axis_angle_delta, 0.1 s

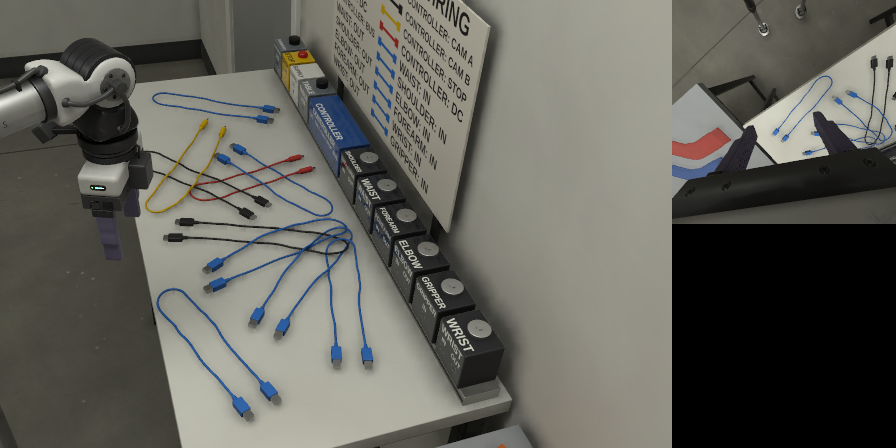R 531 -118 1068, 0 -2 -100, 13 99 -2, 79. Base. Camera 710 -867 1696, 10 76 -64, 99 -9 6

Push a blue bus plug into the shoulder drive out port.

position: 2.7 1.6 -1.5; rotation: -0.11 0.01 -0.99 16.6; gripper: 3.9
